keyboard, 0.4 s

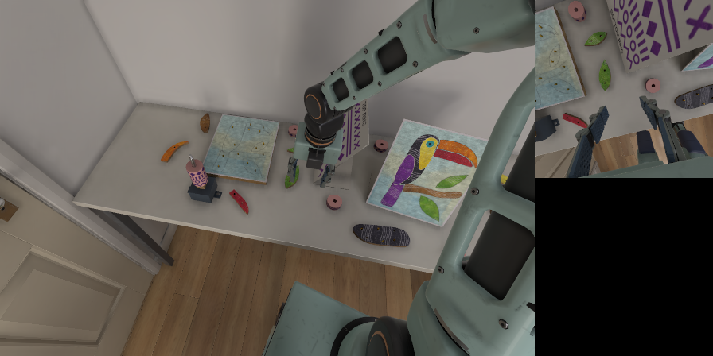R 109 587 385, 1 100 8, 98 1 -20, 70. Base. Camera 721, 0 84 55, 100 0 0

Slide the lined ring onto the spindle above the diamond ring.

> d66 f54 s7 i1 e1
